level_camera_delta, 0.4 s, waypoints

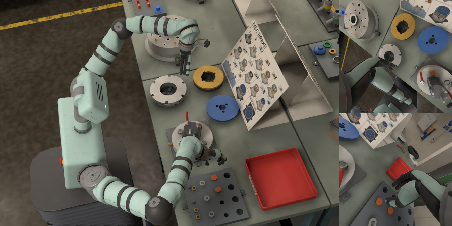R 66 1543 882, 0 100 0, 98 0 19, 33, tips 13 17 104, 18 62 106, 3 63 105. L -33 1397 1234, -10 69 -72, 19 -69 -69, 81, tips 13 10 103, 18 -89 104, 3 -90 105. Base. Camera 2545, -6 80 59, 100 7 0

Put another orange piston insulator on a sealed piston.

R515568430500475500500t500500500i500500500m500500500 L500500499500500500500t500500500i500500500m500500500 B500500500
